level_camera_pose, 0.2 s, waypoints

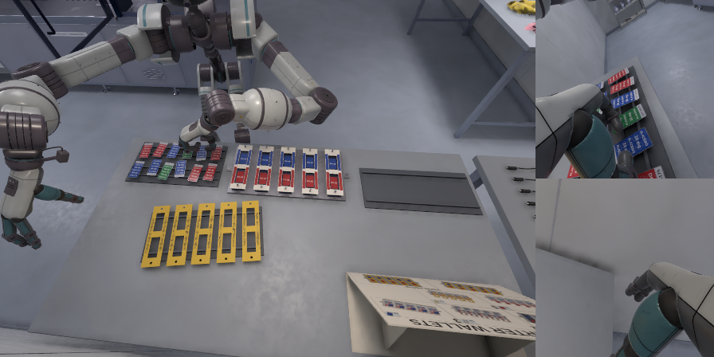R -595 601 289, 0 100 0, -44 0 -90, 119, tips 21 -14 152, 30 130 154, 6 130 155. L -285 728 638, -1 100 0, 100 1 7, 20, tips 24 -30 133, 25 -86 135, 9 -54 93. Base. Camera 761, -2 82 57, 100 3 0
R351650322500600500456500410119t500500500i500500500m500500500 L429682410499600500600501507020t500500500i500500500m500500500 B500500500

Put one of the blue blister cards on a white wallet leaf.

L429686410499600500600501507020
